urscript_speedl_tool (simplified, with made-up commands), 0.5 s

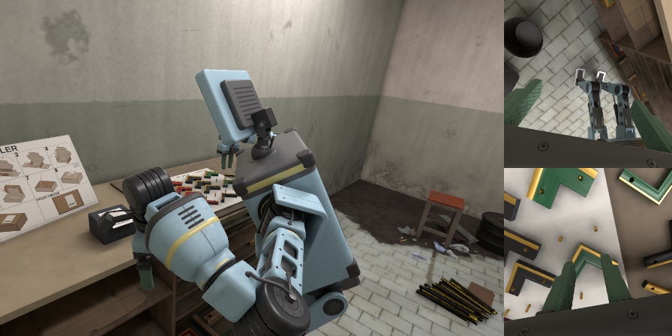R -74 515 1422, 0 100 0, 70 0 72, 32. L -169 444 556, -1 97 26, -2 -26 97, 110. Base. Camera 1486, 4 34 94, 99 -11 0

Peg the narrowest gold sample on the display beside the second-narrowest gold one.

right: speedl(in_tool([0.036, 0.195, 0.032, 0.00, -0.01, 0.67]), a=5)
right: rq_move(181)
left: speedl(in_tool([0.000, 0.000, 0.000, 0.00, 0.00, 0.00]), a=5)
left: rq_move(0)
set_base([0.000, 0.000, 0.000])
